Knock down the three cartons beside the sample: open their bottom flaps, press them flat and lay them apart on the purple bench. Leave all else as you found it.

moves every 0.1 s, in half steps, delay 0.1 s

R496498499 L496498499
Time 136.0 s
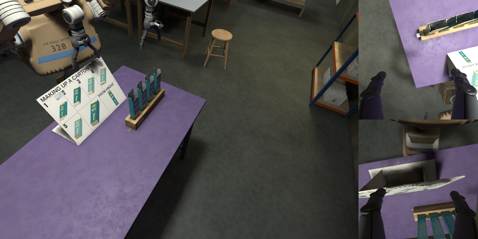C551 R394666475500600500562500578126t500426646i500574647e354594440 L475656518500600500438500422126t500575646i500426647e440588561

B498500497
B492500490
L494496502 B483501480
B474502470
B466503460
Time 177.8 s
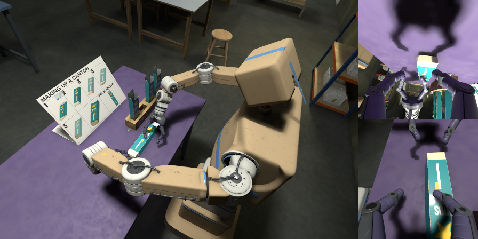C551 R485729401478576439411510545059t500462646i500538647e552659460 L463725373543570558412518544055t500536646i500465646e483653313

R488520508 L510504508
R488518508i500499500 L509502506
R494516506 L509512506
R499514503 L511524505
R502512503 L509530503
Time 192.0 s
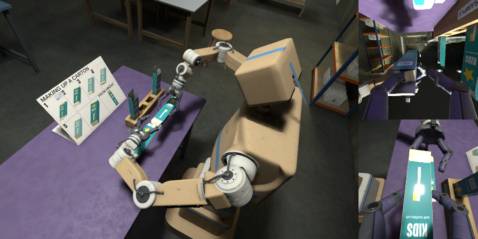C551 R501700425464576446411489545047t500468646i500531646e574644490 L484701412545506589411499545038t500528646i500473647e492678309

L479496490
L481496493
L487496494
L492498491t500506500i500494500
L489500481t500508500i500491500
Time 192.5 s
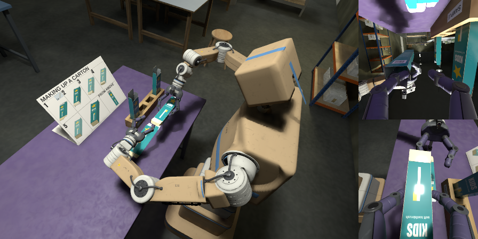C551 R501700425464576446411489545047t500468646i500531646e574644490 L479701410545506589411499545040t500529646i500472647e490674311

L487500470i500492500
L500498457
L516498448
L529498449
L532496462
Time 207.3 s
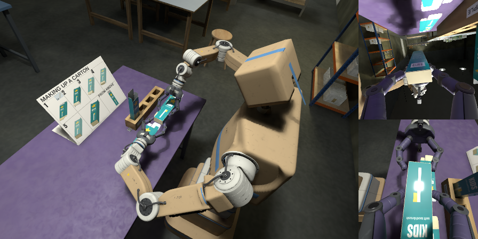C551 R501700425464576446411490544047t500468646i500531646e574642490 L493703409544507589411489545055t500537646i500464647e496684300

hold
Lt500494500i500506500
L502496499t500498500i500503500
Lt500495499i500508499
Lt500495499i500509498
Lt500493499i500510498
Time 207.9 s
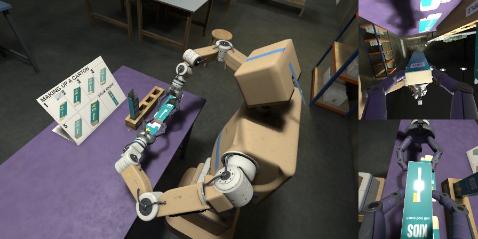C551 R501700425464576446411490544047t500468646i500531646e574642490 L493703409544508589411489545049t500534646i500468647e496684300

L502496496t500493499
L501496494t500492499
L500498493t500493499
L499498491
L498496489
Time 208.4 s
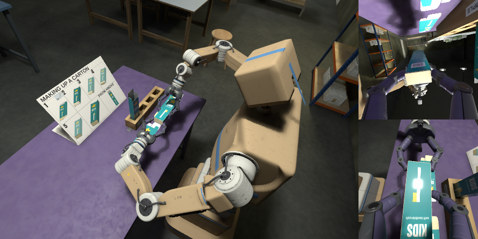C551 R501700425464576446411489544046t500468646i500531646e574642490 L493702408544508589411489545047t500533646i500469646e496684300

L498496489
L497494488499500498500
L497490488498500497500
L498484489496500493500t500493498i500509498
L498478489493500490500
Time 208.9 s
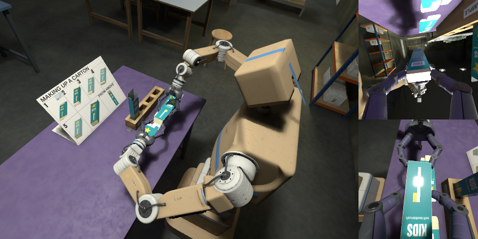C551 R501700425464576446411490544046t500468646i500531646e574642490 L491701406544508589411491545042t500530646i500472646e495683298

L502474492495500489500t500495499i500507499
L501474494496500491500t500502502i500496502
L503480498t500503502
L502484499
L502494499
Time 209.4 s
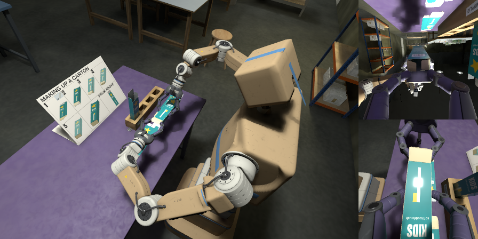C551 R501700425464576446411490544046t500468646i500531646e574642490 L491696405545508589411500545035t500527646i500475646e495682297

L502504499
L503516498
L503522498
L503516498
hold
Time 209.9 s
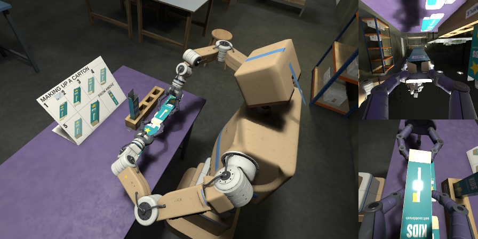C551 R501700425464576446411490544046t500468646i500531646e574642490 L491700405545508589411500545037t500527646i500474647e495683297

hold
L502496499
L500496500
L489500505
L479502512
L482502517
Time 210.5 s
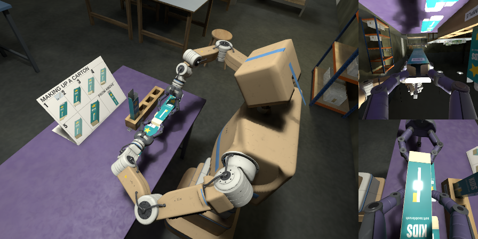C551 R501700425464576446411489544046t500468646i500531646e574642490 L489701405545508589411499545037t500527646i500474647e494682300

L493500519
L504498521
L510496522
L506498516500498500500
L501498509
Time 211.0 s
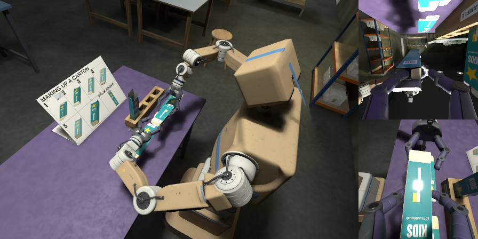C551 R501700425464576446411490544046t500468646i500531646e574642490 L488701411545508589411500545037t500527646i500473647e493681305

L493498504
L487496502
L481496496
L478496493
L477494491
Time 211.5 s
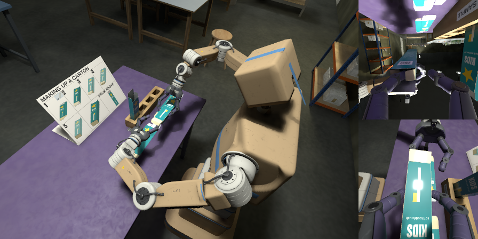C551 R501700425464576446411490544046t500468646i500531646e574642490 L484701411544508589410500544037t500527646i500473647e492678308

L481496493
L487496494
L493498490t500506500i500494500
L489498481t500509500i500491500
L486500468
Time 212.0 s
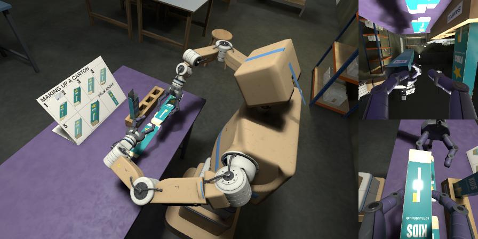C551 R501700425464576446411490544046t500468646i500531646e574642490 L480701409544508589410500544042t500530646i500471647e490675309

L499498455t500504500
L516498448
L530498451
L533496463
L523496480
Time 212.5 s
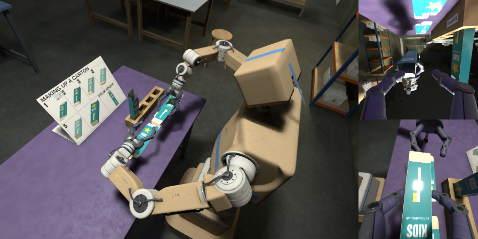C551 R501700425464576446411490544046t500468646i500531646e574642490 L481701399544508590410499544054t500536646i500465647e492679296

L510496493
hold
hold
R511510498 L514502496491502504500
R521526496502500499500 L527508494482502505500
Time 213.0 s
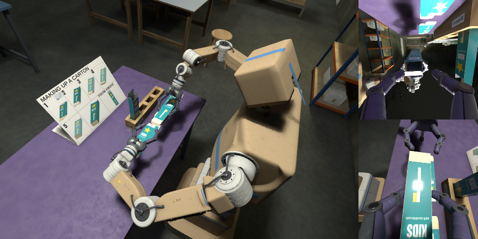C551 R501700425464576446411489544046t500468646i500531646e574643490 L483701397544508589410500544054t500536646i500465647e493679294

R536548493503500498500 L542526491474502505500
R545566489505500497500 L554542488470502506500
R551578490507500496500 L561552483466504506500
R553582489507500496500e513536501 L561550483462504508500
R545576489506500498500 L555544485461504510500
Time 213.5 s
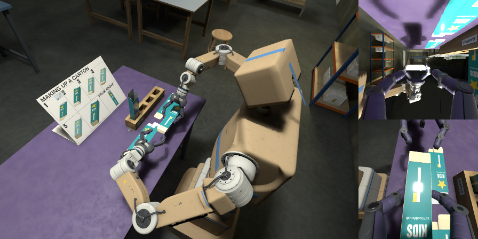C551 R511716423467580450411490544046t500468646i500531646e578652492 L495712394545534583411507546054t500536646i500465647e495680289

R534566494506500498500 L544534487461504510500
R526560495 L534526489461504510500
R515548497 L523514494462504508500
R507532500 L514504496467504508500
R503516501t500508498i500490498 L509494496472504509500
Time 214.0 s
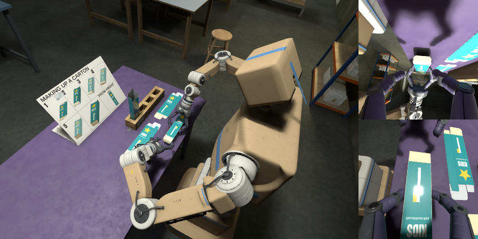C551 R518733422468582452410490544046t500468646i500531646e580660491 L504721391544562565412516544054t500536646i500465647e491675295

R500506500t500503500i500497500 L505492497484502506500
R497500499t500499500i500501500
R496500501t500497500i500503500 L502498499497500499500
R496498501t500495500i500504500
R498498501
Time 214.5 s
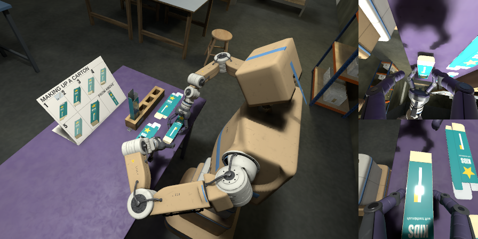C551 R517734422468582452411490544053t500465646i500535647e580660490 L505720391543570558412518544054t500536646i500465647e489672299

hold
hold
hold
R516478509490500499500 L503498501
R528460517479500497500 L504500502
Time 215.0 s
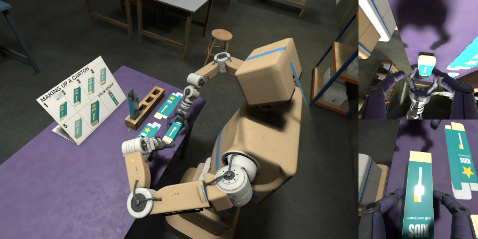C551 R517734423468581451410491544057t500463646i500536647e581660491 L505720391543570557412518544054t500536646i500465647e489672299

R542460513479502490500 L507502507
R549474501484500484500 L509504511
R549486494489500481500 L509508513
R546496493491500482500 L510512515
R528506496 L511512517
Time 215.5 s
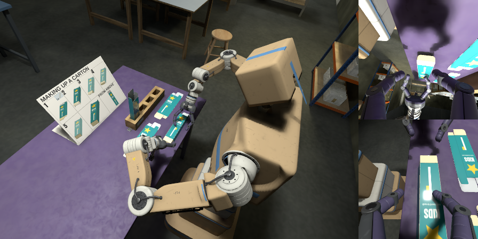C551 R528727424476577440411507545057t500463646i500536647e590658496 L506722393543570557412518544054t500536646i500465647e490674302

R507512500 L512510518
R491516504e484500494 L508510516
R486518507e481500493 L508508512
R486520507 L507504507
R487518506 L505504504
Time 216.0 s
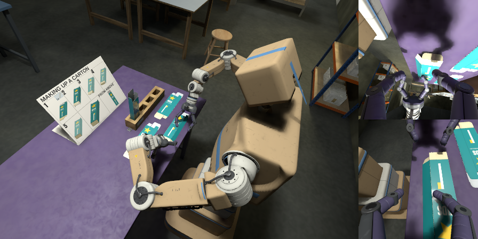C551 R528731425478576439411510545058t500463646i500537647e588659495 L508725398543570557412518544054t500536646i500465647e491676306

R492516503 L504514502
R496516501 L505526504
R498512501 L504530502
R500508500 L503528501
L502524499
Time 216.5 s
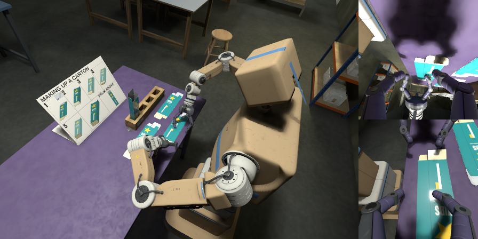C551 R526735426478576439411510544056t500463646i500535646e587661494 L509731399543570557412518544054t500536646i500465647e492678307

R503506498501500497500i500503501 L501518497
L499512496
L499508496
Ri500504502
Ri500505502
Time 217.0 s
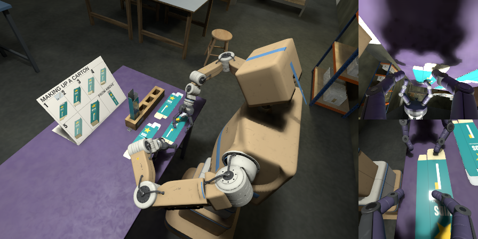C551 R526735426478576439411510544056t500463646i500535646e587661494 L509735399543569558412517544053t500535646i500465647e493679307

hold
Lt500502500
R503502498i500506502 L502502496
R504488499 L501486494
R506468501t500495500i500512501 L500466493t500509501i500494500
R512436511t500491500i500514500 L498436482t500511500i500491500
R524414525i500507499 L495414465t500508500
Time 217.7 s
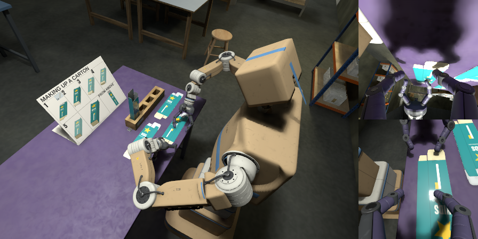C551 R527731427478576439411511545066t500460646i500543648e588658496 L508731398542570558412517544061t500540646i500462647e491677305

R537412540i500501499 L491412443t500503500
R546416551 L484416429e479444437
R549420556 L483420425e483440432
R546428554 L485426431e488440436
R537446540 L489446447e492448452
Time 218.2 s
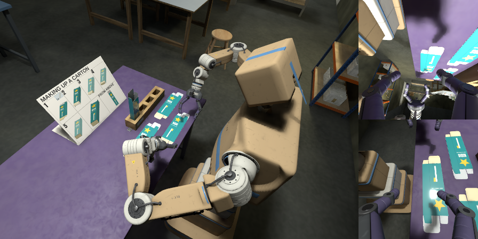C551 R537710439478576439411510545076t500454646i500546647e605646502 L505709383541570558411517543072t500545646i500456647e487664288

R525464527 L493464464
R512480511 L497480481
R504492502
hold
hold
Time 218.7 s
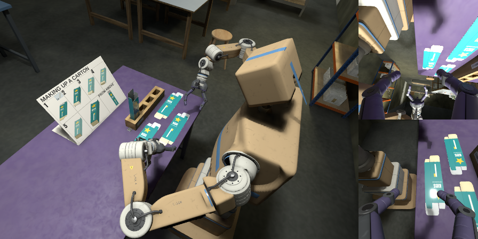C551 R541704444479576439411511545076t500454646i500546647e609643503 L503703376542570558412518544072t500545646i500456647e487659284

hold
hold
hold
hold
hold
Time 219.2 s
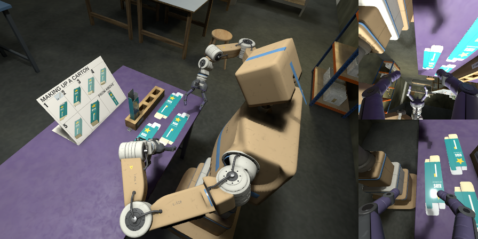C551 R541704444479576439411511544076t500454646i500546647e609643503 L503703376543570557412518544072t500545646i500456647e487659284

hold
hold
hold
hold
hold
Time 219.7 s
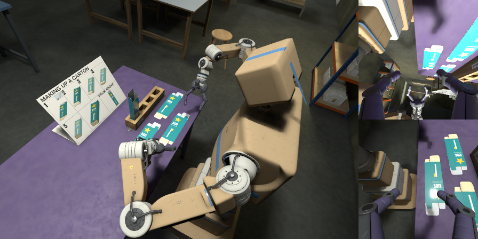C551 R541704444479576439411511544076t500454646i500546647e609643503 L503703376543570557412518544072t500545646i500456647e487659284

done
